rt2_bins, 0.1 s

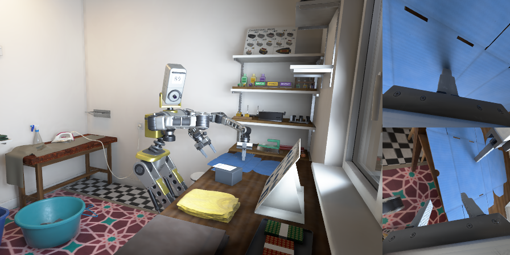R 315 105 51, 57 23 -79, 82 -8 57, 70. L 536 203 17, 3 -27 -96, 99 13 -1, 0. Base. Camera 834 -1524 507, -38 91 -16, 92 39 3

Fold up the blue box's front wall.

0 128 128 128 128 128 128 93 128 128 128 127 128 127 253 128 128 128
